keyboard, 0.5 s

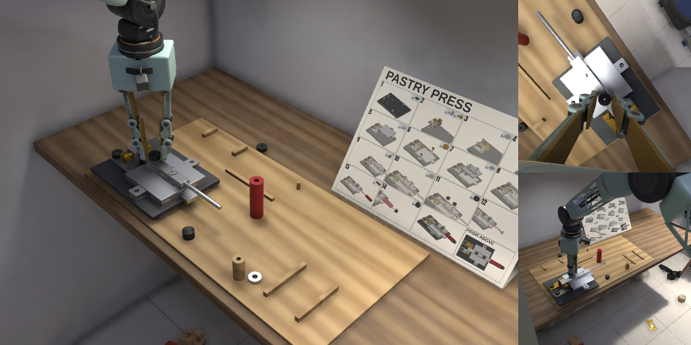R -232 737 1075, 0 100 1, -100 0 2, 33. Base. Camera 844, 0 60 80, 100 0 0

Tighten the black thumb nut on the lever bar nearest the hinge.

> q44 l1
